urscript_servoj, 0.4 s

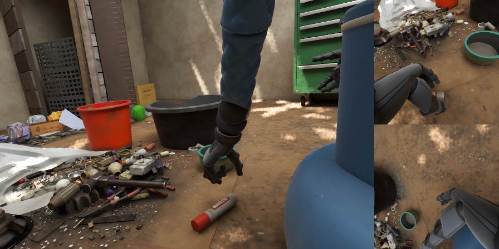R joints 11 -2 -11 108 22 -74 92, 484 -53 343, 11 91 -41, 24 -42 -88, 96, tips 17 -13 122, 29 106 123, 6 107 125, -13 40 66. L joints 0 15 -10 67 -19 -23 108, 318 326 99, 13 -42 -90, -37 -86 35, 46, tips 17 -16 124, 26 -79 125, 6 -79 125, -13 -40 67. Torso joints 13. Camera -244 457 398, 97 -5 -24, -7 -99 -10
servoj([0.1859, -0.0290, -0.1843, 1.8846, 0.3786, -1.2838, 1.6082]) # right
rq_move(0) # right
set_thumb([0.017, -0.013, 0.122]) # right
set_index([0.029, 0.106, 0.123]) # right
set_middle([0.006, 0.107, 0.125]) # right
set_ring([-0.013, 0.040, 0.066]) # right
servoj([0.0057, 0.2568, -0.1684, 1.1759, -0.3388, -0.4050, 1.8922]) # left
rq_move(132) # left
set_thumb([0.017, -0.016, 0.124]) # left
set_index([0.026, -0.079, 0.125]) # left
set_middle([0.006, -0.079, 0.125]) # left
set_ring([-0.013, -0.040, 0.067]) # left
set_torso([0.013])

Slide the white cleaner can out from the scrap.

set_index([0.029, 0.106, 0.124]) # right
servoj([0.0379, 0.2809, -0.2097, 1.0602, -0.6693, -0.3701, 1.8141]) # left
rq_move(145) # left
set_thumb([0.017, -0.020, 0.123]) # left
set_index([0.026, -0.075, 0.124]) # left
set_middle([0.006, -0.076, 0.124]) # left
set_ring([-0.013, -0.040, 0.066]) # left
